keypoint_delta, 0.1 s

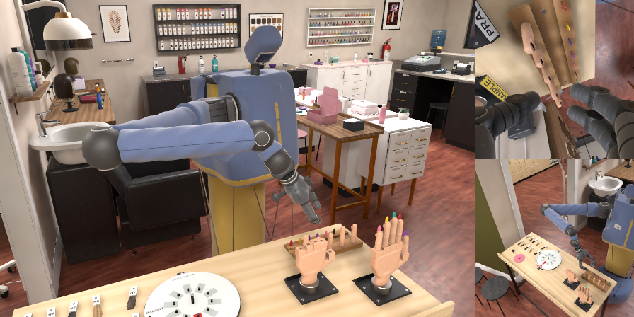R 242 595 1014, 51 82 25, -6 -26 96, 36, tips 0 -30 176, 15 29 178, -15 29 178. Base. Camera 767, -1 36 93, 100 2 0

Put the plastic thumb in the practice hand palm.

R505510500496504495497501504t500500500i500500500m500500500 B500500500
